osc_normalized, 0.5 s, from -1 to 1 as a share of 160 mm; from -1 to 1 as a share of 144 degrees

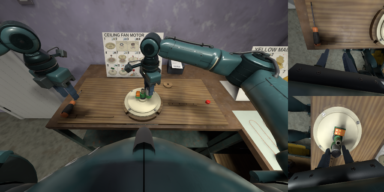R 445 -23 131, 0 0 -100, 92 40 0, 36. L 372 301 175, 0 0 -100, -26 -96 0, 44. Base. Head 0 48. Camera 108 0 463, 67 0 -74, 0 -100 0

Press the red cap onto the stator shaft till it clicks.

[0.004, -0.156, 0.248, 0.000, 0.001, -0.012, 0.34, 0.000, 0.000, 0.000, 0.000, 0.000, 0.000, 0.20, 0.000, 0.000, 0.000, 0.000, 0.000]
